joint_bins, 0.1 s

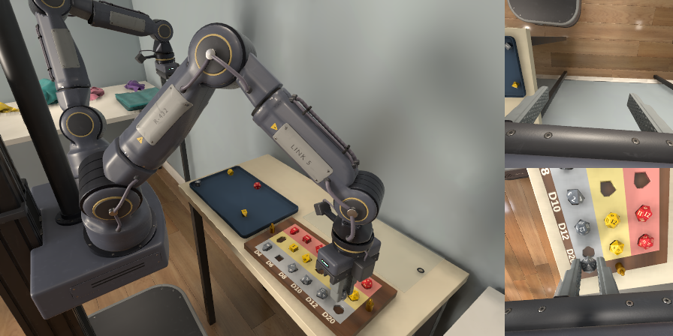R joints 10 38 -51 88 21 51 31, 385 -540 853, 0 0 -100, 100 -4 0, 21. L joints -12 2 -20 103 -20 73 -3, 371 329 1039, 0 0 -100, 0 100 0, 110. Torso joints 486. Base. Camera 32 -793 1363, 46 74 -49, 84 -53 -2

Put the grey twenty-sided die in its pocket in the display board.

130 130 130 128 129 126 127 0 128 128 128 128 128 128 128 255 128 128 128 128
